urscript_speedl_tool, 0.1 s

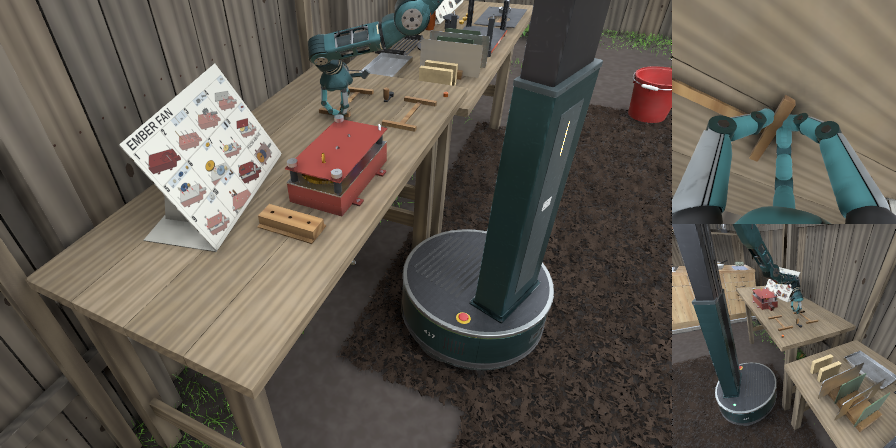R -34 702 1401, 3 100 4, -48 5 -88, 7, tips 0 -22 152, 5 3 151, -6 4 148. Base. Camera 1543, -4 64 77, 100 6 0

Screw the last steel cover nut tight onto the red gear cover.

speedl(in_tool([-0.006, 0.003, 0.005, 0.00, 0.00, 0.00]), a=5)
rq_move(255)
set_thumb([0.000, -0.089, 0.040])
set_index([0.080, 0.040, 0.060])
set_middle([-0.040, 0.030, 0.030])
set_base([0.000, 0.000, 0.00])
